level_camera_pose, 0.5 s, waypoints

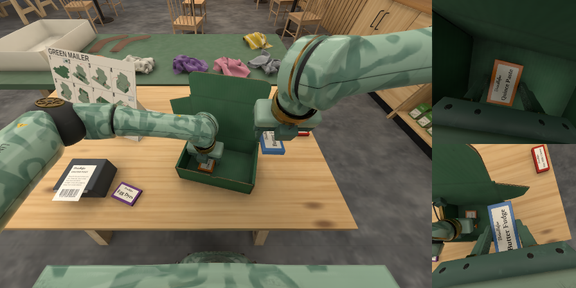R 136 297 253, 6 94 33, 100 -4 -6, 49. L -30 510 302, 4 99 13, 97 0 -25, 66. Base. Head 0 53. Camera 528, 0 80 60, 100 0 0
R534574313506594533600496494049 L493628325504599513597500475066 B500500500 E500500

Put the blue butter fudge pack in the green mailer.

R534574313506594533600496495035 L491608324504599514597499476067 E499500
